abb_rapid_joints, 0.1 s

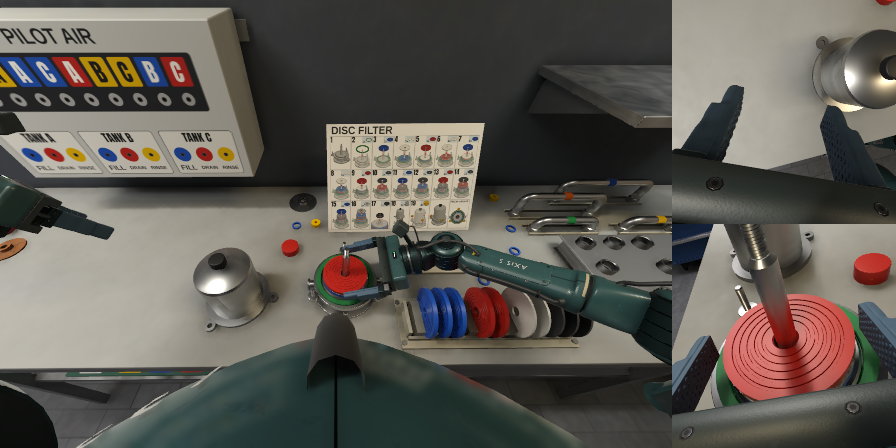R joints 46 46 -77 96 -45 37 -90, 410 -29 85, 0 94 -35, 100 0 1, 108. L joints 133 100 -118 123 -88 81 0, 380 398 270, 38 -18 -91, -42 -91 0, 61. Torso joints 492. Base. Head 0 47. Camera 109 0 559, 68 0 -73, 0 -100 0
T_ROB_R: MoveAbsJ [45.9,45.7,-77.1,96.0,-45.5,36.9,-90.2], vmax, fine, tool0;
T_ROB_R: g_MoveTo 108.3;
T_ROB_L: MoveAbsJ [133.2,99.8,-118.0,122.7,-87.8,81.3,-0.1], vmax, fine, tool0;
T_ROB_L: g_MoveTo 60.6;
Set_torso [491.7];
Set_base [0.0,0.0,0.0];
Set_head [0.0,46.9];

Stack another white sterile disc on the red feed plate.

T_ROB_R: MoveAbsJ [51.5,52.3,-80.2,101.4,-46.2,37.5,-85.6], vmax, fine, tool0;
Set_base [-0.1,0.0,0.0];
